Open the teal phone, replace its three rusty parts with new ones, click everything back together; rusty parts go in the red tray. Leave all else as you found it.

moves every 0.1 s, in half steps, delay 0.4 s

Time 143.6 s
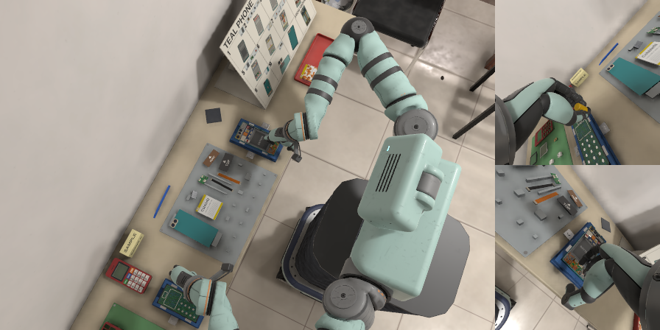C573 R524804354522597489413524543027t513511591i513567591m505536562e574740411 L457781255500600500590500456005t512470604i520452606m506452605e510727178

R501498502495472504500t501510500i501490500
R499498503494466507500
R499498503494466507500t501503500
R499498503494466507500t500496499i501495498
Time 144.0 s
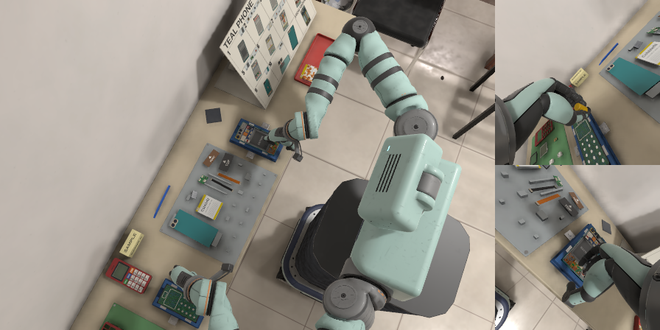C573 R524804354522597490410524538020t513516591i514562592m505536562e575741412 L457781255500600500590500456005t512470604i520452606m506452605e510727178

R498498501494466505500t500505496i502488494m500500498
R498498501494466505500t500501500i500500501m500501500
R498498501494466507500t500505498i500497499
R499498503494466507500t500499502i499506503m500500501
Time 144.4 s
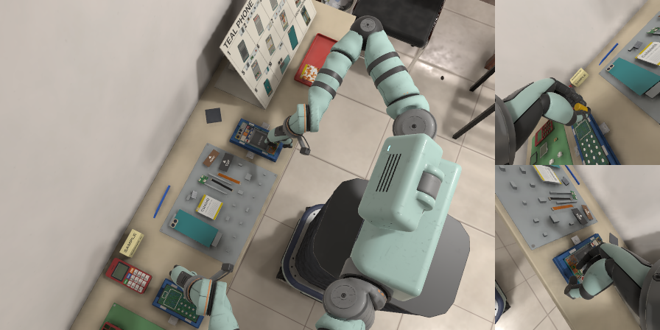C573 R523804354520598491403521514008t515525591i515554592m505536562e581743414 L457781256500600500590500456005t512470604i520452606m506452605e510727178

R498498501494464507500t500499501
R498500501494464505500
R499498503494466505500
R499498503494466507500
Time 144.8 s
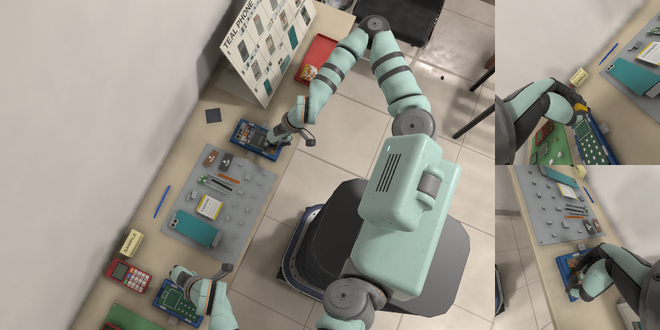C573 R522804354518598492402517487003t514527589i515549590m505537562e586745416 L457781255500600500590500456005t512470604i520452606m506452605e510727178

R498498501494466507500
R498498501496464506500
R498500501495464504500
R498500501494466505500
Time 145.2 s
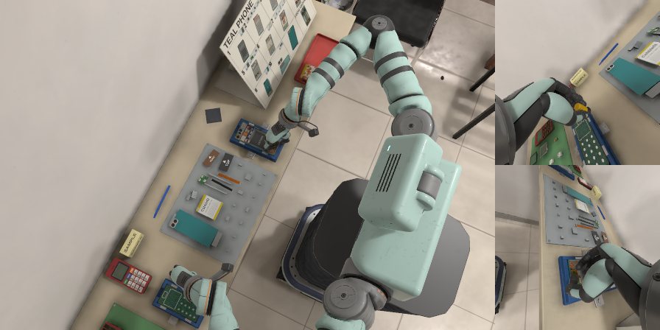C573 R521804355516598492409511461006t514526590i515553592m505536562e590746417 L457781256500600500590500456005t512470604i520452606m506452605e510727178

R498498501494466507500
R501498502494464507500
R501498502494464507500 Lt502483494i497514494
R498498501496466506500e485512496
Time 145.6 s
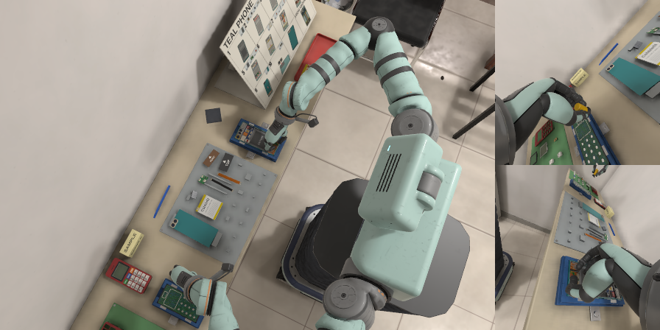C573 R520805355514599492422506437006t514526590i515553592m505536562e590748417 L457781256500600500590500456005t512470604i520452606m506452605e510727178

R498500501497472503500
R498498501497478503500
hold
R503498501
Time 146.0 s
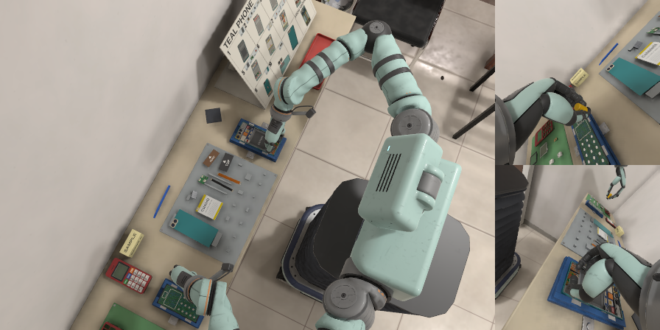C573 R520805355511599491442499419006t514526590i515553592m505536562e589751416 L457781256500600500590500456005t512470604i520452606m506453605e510727178

R504498500500500500500
hold
hold
R502506499
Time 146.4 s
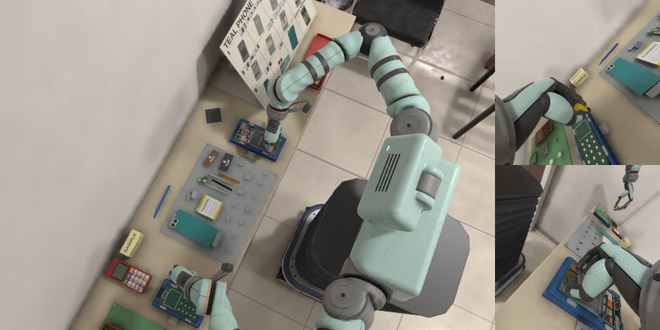C573 R519805355510599491453497412006t514526590i515553592m505536562e587753416 L457781256500600500590500456005t512470604i519452606m506453605e510727178

R504514498500498500500
R504512498
R502508499
R503506501
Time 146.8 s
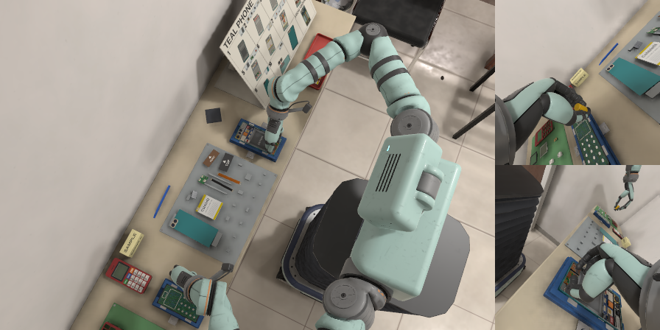C573 R519805356510599491453497412006t514526590i515553592m505536562e587753416 L457781256500600500590500456005t512470604i519452606m506453605e510727178

R503504501
hold
hold
Rt500503500i500498500
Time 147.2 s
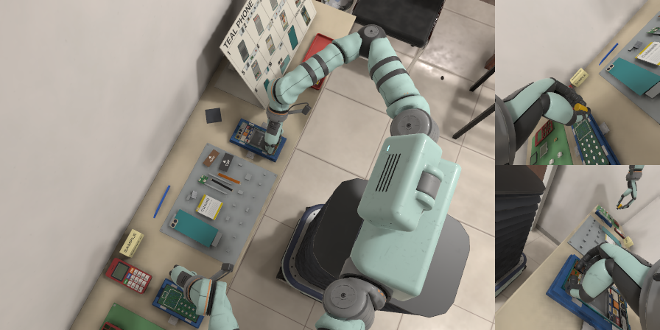C573 R519808355511599490454496411006t514526590i515553591m505536562e587755416 L457781256500600500590500456005t512470604i519452606m506453605e510727178

Rt500505500i500496500
hold
Ri500496501
Rt500503500i500496501
Ri500496500
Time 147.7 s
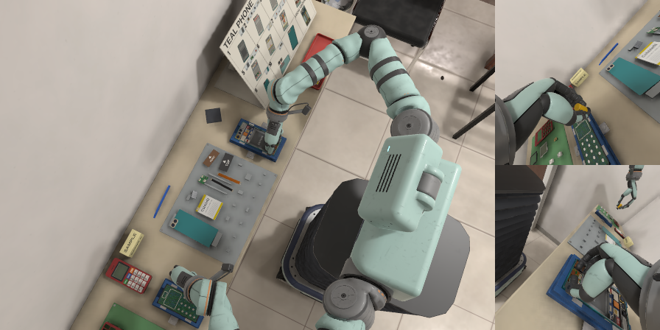C573 R519808355511599491454496412005t514527590i515552591m505536562e587755416 L457781255500600500590500456005t512470604i519452606m506453605e510727179

Rt500498500i500495500
Ri500495500
Rt500501499i500499499
Rt501505498i501497498m500500498
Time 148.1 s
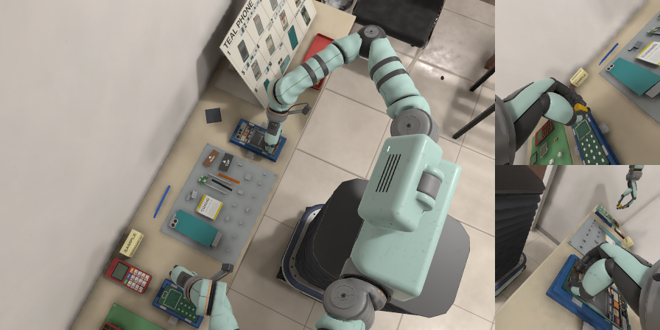C573 R519808355511599491454496412000t514530591i515548592m505536562e587755416 L457781255500600500590500456005t512470604i519452606m506453605e510727179

Rm500500497
Lt503483494i498513495m499506497
Rm500500497
Ri500496498m500500497
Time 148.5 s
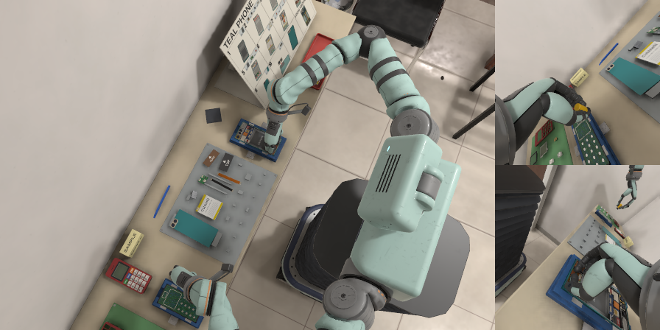C573 R519809355511599491454497411000t514529590i516546591m505536562e587755416 L457781255500600500590500456005t512470604i519452606m506452605e510727179

hold
Rm500500497
R503498501
R503496501
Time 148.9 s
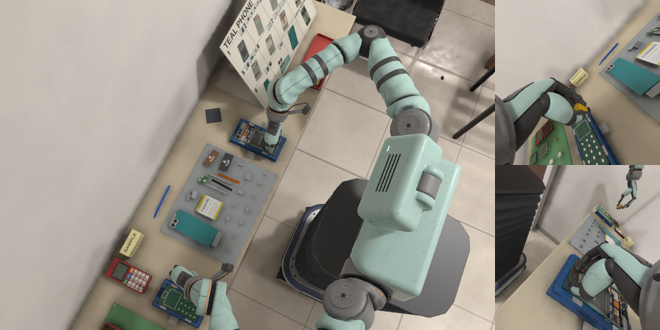C573 R519809355511599491454496412000t515530590i516547591m505536558e587755416 L457781255500600500590500456005t512470604i520452606m505453605e510727178

R503492501m500501498
R503488501
R502486499
R504484498
R502478499
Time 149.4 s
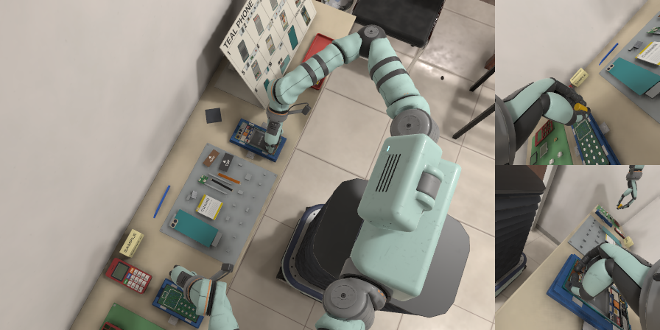C573 R519809355511599491454497411000t515530590i515547591m505536555e587755416 L457781255500600500590500456005t512470604i520452606m505453605e510727178

R502476499
R503484501
hold
hold
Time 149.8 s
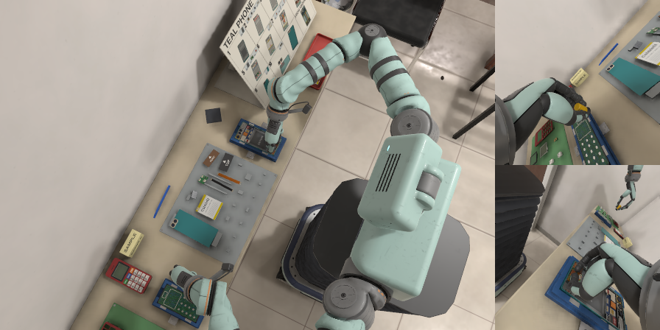C573 R519807355511599491454497412000t515530590i515547592m505537553e587754416 L457781256500600500590500456005t512470604i520452606m505453605e510727178

R502498499
hold
hold
R511482519
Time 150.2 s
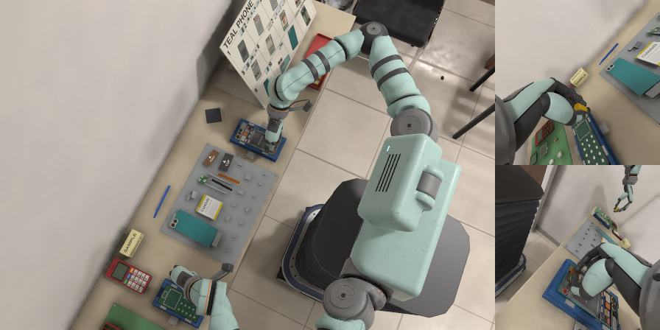C573 R520803355511599491454497412000t515530590i515547592m505537553e587752416 L457781256500600500590500456005t512470604i520452606m505453605e510727178

R524470542
R537478566
R545490587
R548496595
R548498595e561472503
R549498596
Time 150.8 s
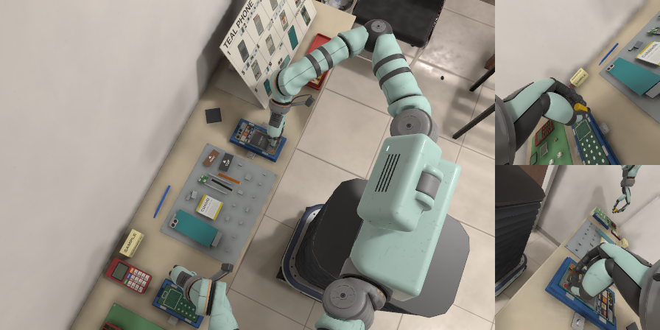C573 R522800360510599491453497412000t515530590i515547592m505537553e591750417 L457781255500600500590500456005t512470604i520452606m505453605e510727178

R549498596
R549500596
R548498595
R547498593
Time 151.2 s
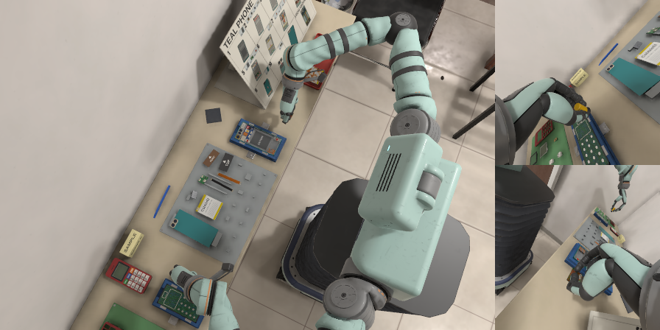C573 R532799380510599490453496412000t515530590i515547592m505537553e607744419 L457781256500600500590500456005t512470604i520452606m505453605e510727178

R546498591e521508497 Le498502501
R546498591e518542501
R547498593e518572501 Li497514494
R548498595e508582498
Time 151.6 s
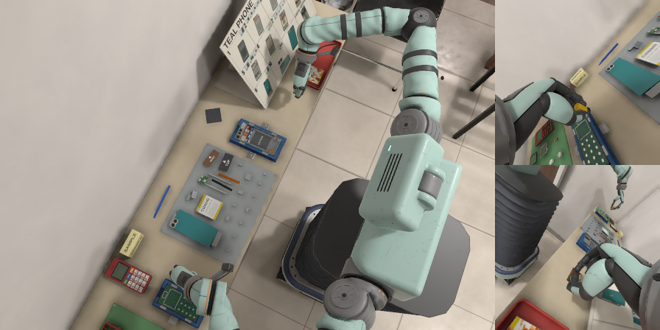C573 R543799401510599490454496412000t515530590i515547592m505537553e617740418 L457781256500600500590500456005t512470604i520452606m505453605e510727178

R547504593e490582498
R541512574e483562497
R530526550e481538498
R517532527e482524499
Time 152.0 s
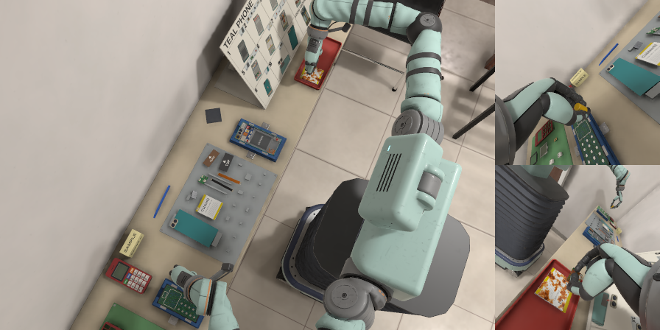C573 R553799421510599490454495411000t515530590i515547591m505537553e622746417 L457781256500600500590500456005t512470604i520452606m505453605e510727179

R508536512e486524498
R502538504e490528493
R502538499
R502522499
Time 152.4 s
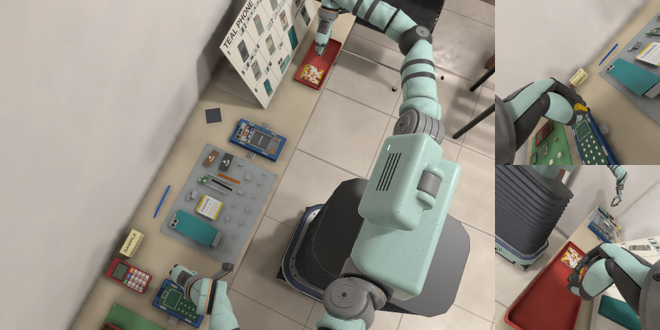C573 R561802438510599489453495412000t515530590i515547591m505537553e620759417 L457781256500600500590500456005t512470604i519451606m504453605e510727179

hold
R501498497
hold
hold
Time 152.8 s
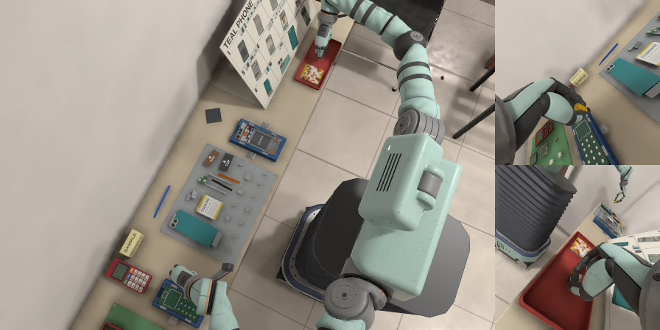C573 R562811439510599490454496412000t515530590i515547591m505537553e618764416 L457781256500600500590500456005t512470604i519451606m504453605e510727179

hold
R501498497
R500498496
hold
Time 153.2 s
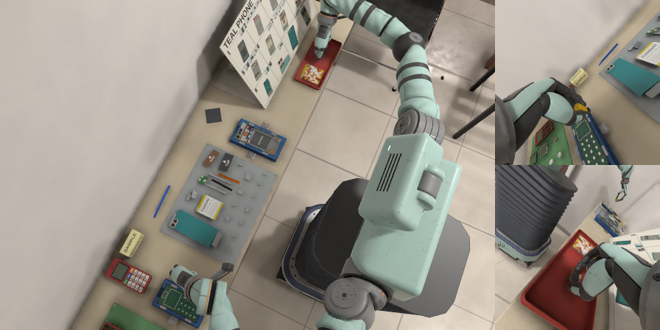C573 R562812439511599490454496412000t515530590i515547592m505537553e618765416 L457781256500600500590500456005t512470604i519451606m504453605e510727179

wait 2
Rt500502499i501497499
Rt500501500i500499500
Rt500499500i500501500
Rt500498500i500502500
Rt500497500i500503500
Rt500496500i499505500m500500501
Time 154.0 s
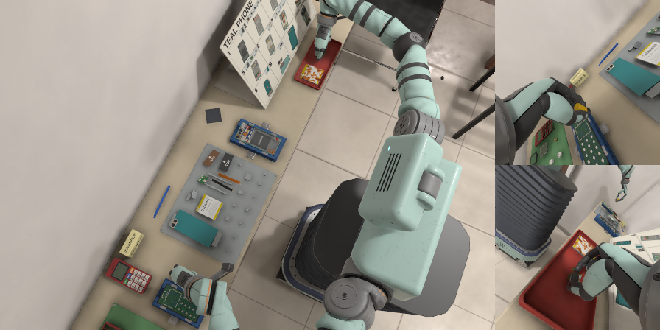C573 R562812439511599490454496412000t515530590i516547592m505537553e618765416 L457781256500600500590500456005t512470604i519451606m504453605e510727179

Ri499505500m500499504
hold
Rm500500504
Rm500500504
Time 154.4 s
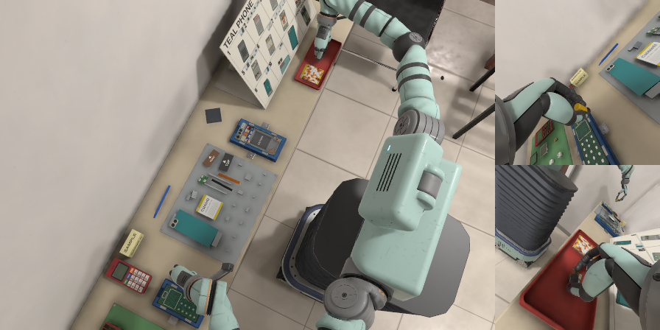C573 R562812439511599490454496412003t515528590i516549592m505537553e618765416 L457781256500600500590500456005t512470604i519451606m504453605e510727179

Rm500500504 Lt502483494m500505498
Rm500500503
hold
Rm500500502
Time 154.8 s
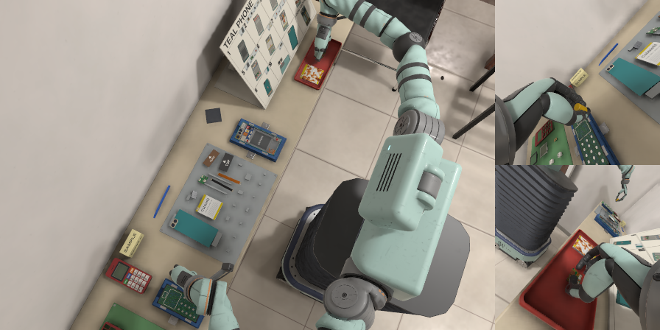C573 R562812439511599490454496412007t515526590i515554592m505537558e618765416 L457781256500600500590500456005t512470604i519451606m504453605e510727179

hold
R501484497t499495500i499505500
R501454497501502502500t499492501i499507500
R494436483500502504500
R480440452496500506500t500496500
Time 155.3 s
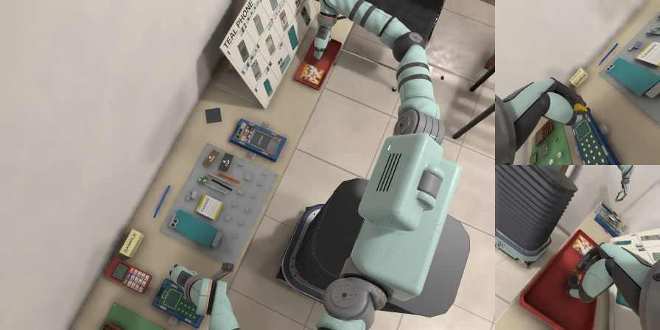C573 R562812439511599490454496412007t515525590i515554592m505536562e618765416 L457781256500600500590500456005t511470605i519452606m504453605e510727179

R466456426496500506500
R457478412496500506500
R455494406496500506500
R456498406496502506500
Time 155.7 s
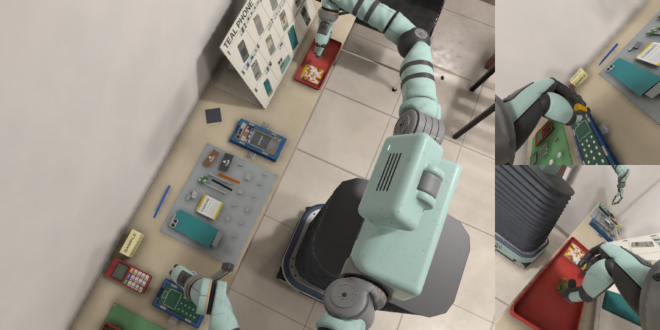C573 R561803437508599490453495412018t514518591i514560592m505536563e620761416 L457781256500600500590500456005t511470605i519451606m504453605e510727179

R456498406496502506500
R454498405494500507500
R454498405495500509500
R454498405497500508500e468542493
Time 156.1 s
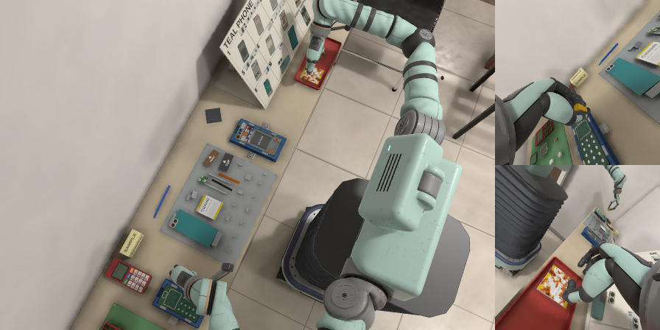C573 R551799418505599489453492412018t514518591i514561592m505536563e623761416 L457781256500600500590500456005t511470605i519451606m504453605e510727179

R454498405496500506500
R454498405496502506500
R454496405495502509500
R454496405
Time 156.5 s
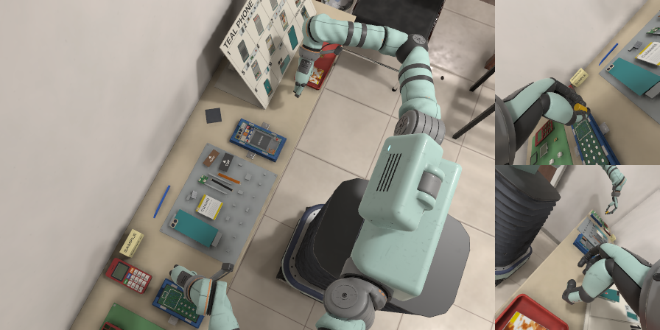C573 R542799400501599487453489412018t514517591i514561592m505536563e620766415 L457781256500600500590500456005t511470605i519451606m504453605e510727179

R454498405496500506500
R452498405497500508500
R456500410497500508500e435540475
R460506419496500506500e443542471
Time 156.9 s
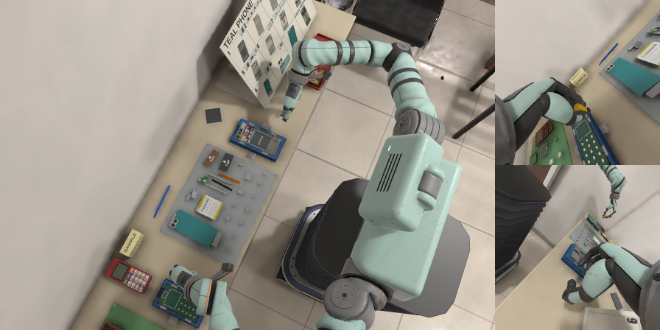C573 R529799377496599485453484413018t514517591i514561592m505536563e611774414 L457781256500600500590500456005t511470605i519451606m504453605e510727179

R469516437496502506500
R483532464
R495532485
R500516496
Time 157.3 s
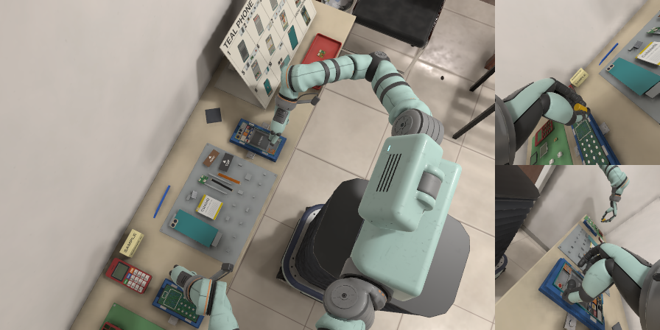C573 R519799357492598483454481413019t514517591i514561592m505536563e598781410 L457781256500600500590500456005t511470605i519451606m504453605e510727179

R502502499
hold
hold
hold
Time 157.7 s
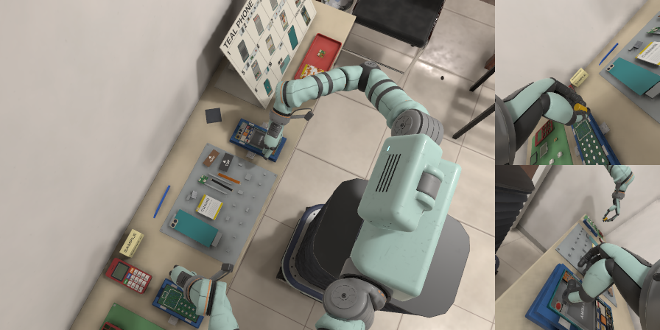C573 R515806350490598482454479414019t514517591i514561592m505536563e593788405 L457781255500600500590500456005t511470605i519451606m504453605e510727179

R503498501
hold
R503496501
R503496501
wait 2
R501502502
R501508502
R500508500
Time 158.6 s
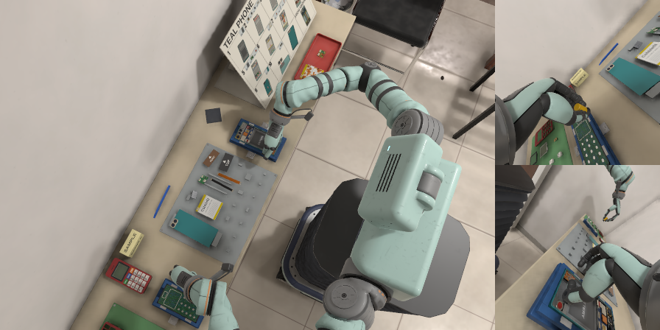C573 R515806350490598482454479414019t514517591i514561592m505536563e593788405 L457781256500600500590500456005t511470605i519451606m504453605e510727179

R502504499
R501502497t499500500
R499502494 Lt501483494i499514494
R498500490
R494498487
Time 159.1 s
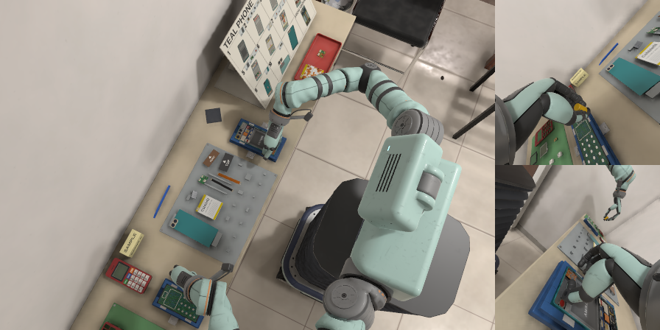C573 R515807350490598482454479414019t514517591i514561592m505536563e593789405 L457781256500600500590500456005t511470605i519451606m504453605e510727179

R498496490 Lt504484495i496511496m501506497
R499494494 Lt505489497i497506498m501505498
R499492494 Lt506489496
R499490494t500503499 Lt506488496i497508496
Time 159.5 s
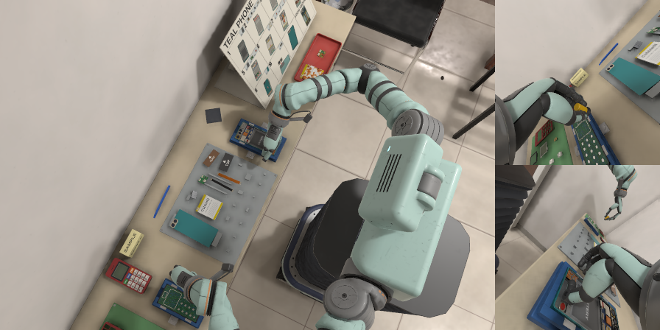C573 R514808349490598482454480414019t514517590i514561592m505536563e592789404 L457781255500600500590500456004t510469604i521453605m504452605e510727179

R500490496500498500500
R502494495t499504498
hold
Rt499505498
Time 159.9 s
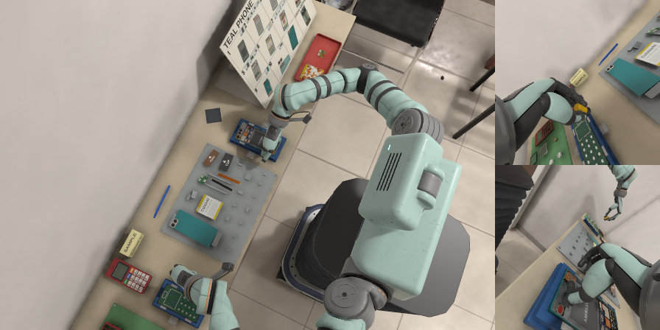C573 R514807349490598482454479414021t514515592i514561592m505536563e591789404 L457781256500600500590500456004t509469604i521453605m506451606e510727179

Rt500505498
R499494494t500506498
Rt500506497 Lt504487495i497511496m499505497
R499494494 Lt505486495
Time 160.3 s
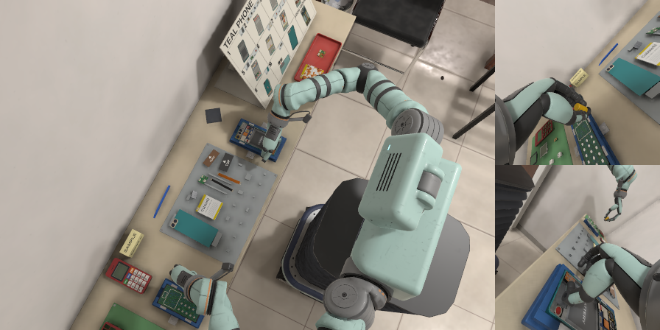C573 R514807349490598482454480413021t514515591i514561592m505536563e591789404 L457781256500600500590500456005t511470605i521452605m506452606e510727179

Rt500507497
hold
Lt503485495i498513495
hold
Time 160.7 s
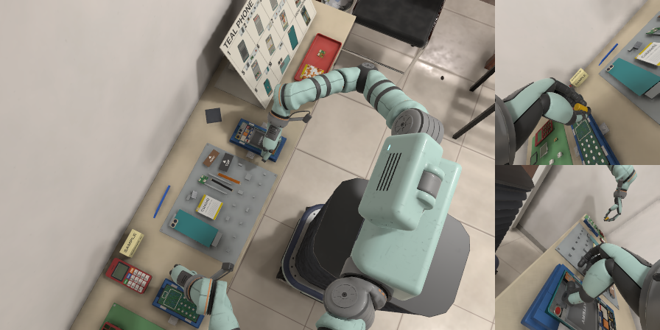C573 R514806349490598482454480413021t514515591i514561592m505536563e591788404 L457781256500600500590500456005t512470605i520452605m505452606e510727179

Rt500506499 Li497513495
Rt500499502 Lt503484494m500505498
R504498505t500496502 Lt504484494
R510500511
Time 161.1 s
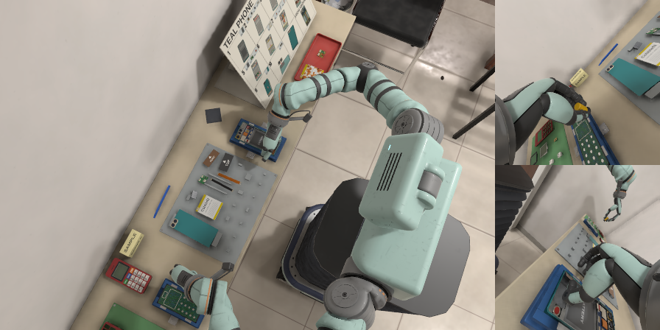C573 R514806349490598482454480413019t513517589i514561592m505536563e591788404 L457781256500600500590500456005t513470605i521451606m504453605e510727179

R510502513 Lt504483494
R507504510 Li496513494
R503504505
R500504500t500499501
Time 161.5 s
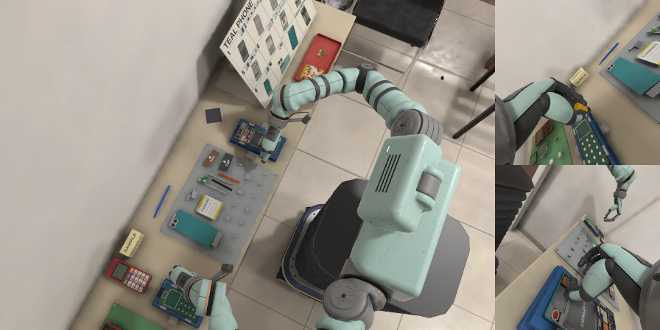C573 R514806348490598482455480413016t514520590i514561592m505536563e591789404 L457781255500600500590500456004t512469604i521452606m504453605e510727178

R500504496
R499502494t500497502
R497500495
R498498496
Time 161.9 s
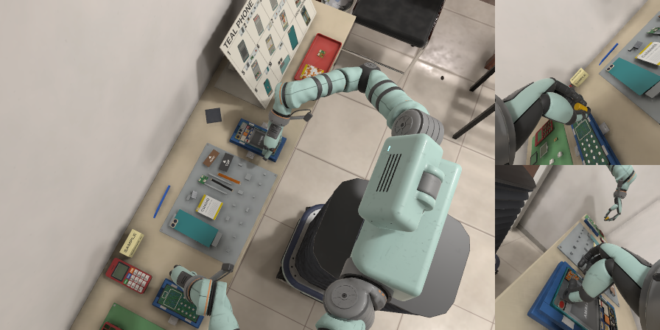C573 R515807350490598482455479413017t514519589i514561592m505536563e593789405 L457781255500600500590500456004t512469605i520452606m504453605e510727179

R500498496t500498502
R501496497
R502494499t500499502
R502492499
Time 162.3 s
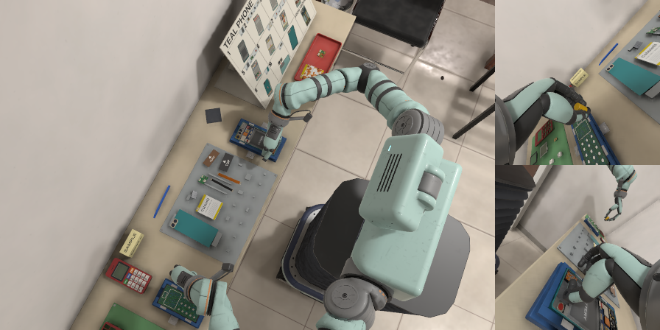C573 R515807349490598482455480413018t514518589i514561592m505536563e592789405 L457781256500600500590500456004t512469605i520451606m504453605e510727179

R501492497
R501490497t500501499
R501490497
R501492497
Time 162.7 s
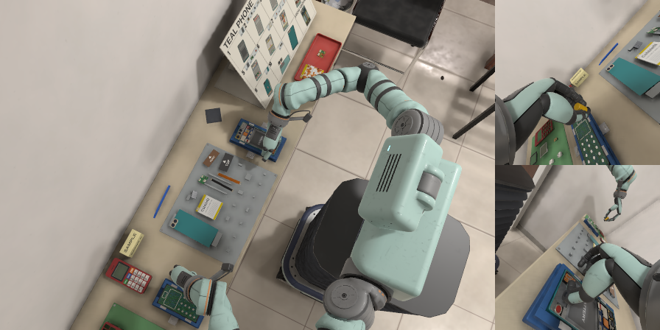C573 R514806349490598482454480413020t514516591i514561592m505536563e591788405 L457781256500600500590500456004t512469605i520451606m504453605e510727179

R501492497
R501492497
R500492496
R500494496
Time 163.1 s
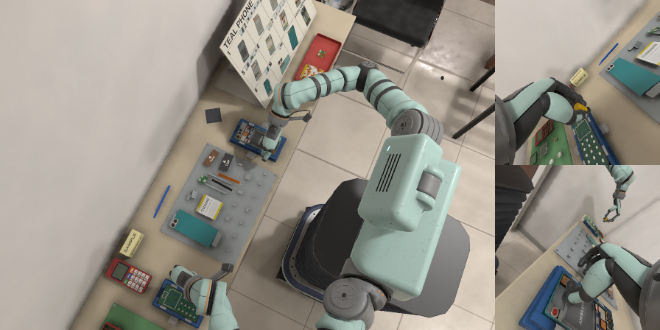C573 R514805348490598482455480413019t514516591i514561592m505536563e591787405 L457781255500600500590500456004t512469605i520451606m504453605e510727179

R500496496
R500496496
R500496496
R500496496
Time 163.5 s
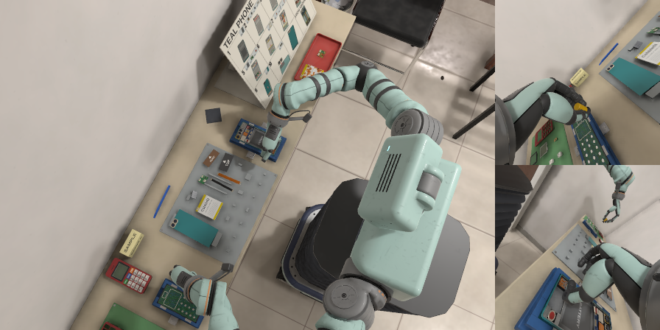C573 R514804348490598482455480413019t514517591i514561592m505536563e590787405 L457781255500600500590500456004t512469605i520451606m504453605e510727179

R500494496
R501492497
R503492501
R503492501
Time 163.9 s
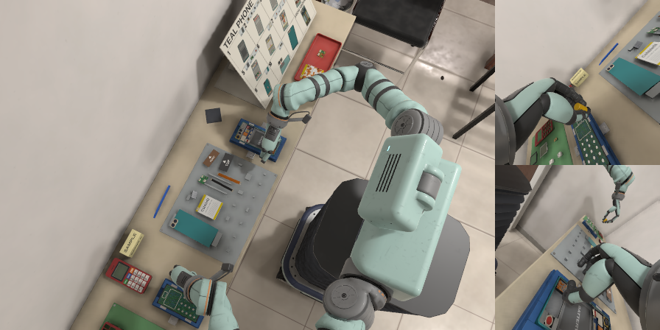C573 R513803347490598482455480413019t514517591i514561592m505536563e589787405 L457781255500600500590500456004t512469605i520451606m504453605e510727179

R503490501
R503488501e497502497
hold
R503496501
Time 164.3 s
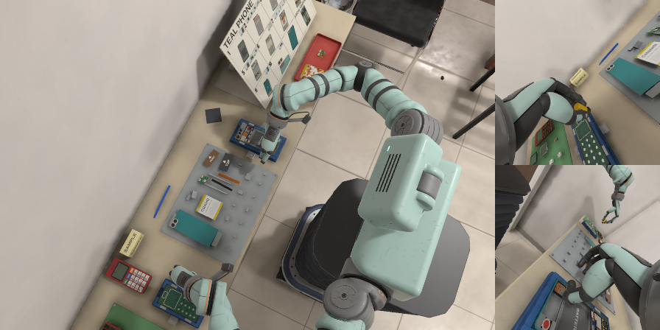C573 R513803346490598482455480413019t514517591i514561592m505536563e588786405 L457781255500600500590500456004t512469605i520451606m504453605e510727179

hold
hold
R501502497505500497500t500499500i500502500
R500508496511500495500t499495500i499505500 Li497515494
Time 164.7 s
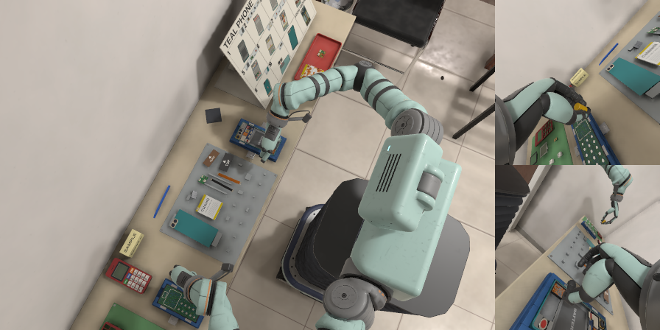C573 R513801346490598482455480413019t514517591i514561592m505536563e588786405 L457781255500600500590500456004t512469605i520451606m504453605e510727179

R500512496512500492500
R500512496515502493500t499497500
R502510495515502493500
R502508495513500494500
R501504497
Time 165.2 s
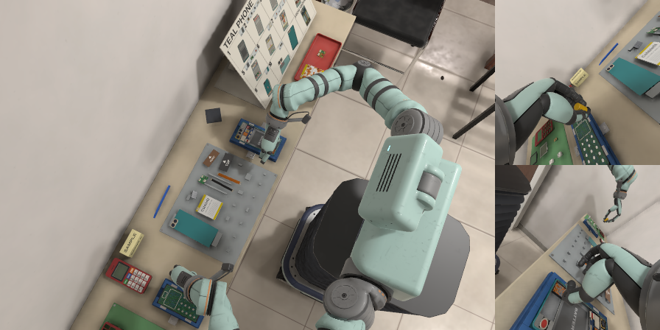C573 R513802346492599486454484413022t514515591i513563592m505536563e586785405 L457781256500600500590500456004t512469605i520452606m504453605e510727179

hold
hold
R504502498
R505506497
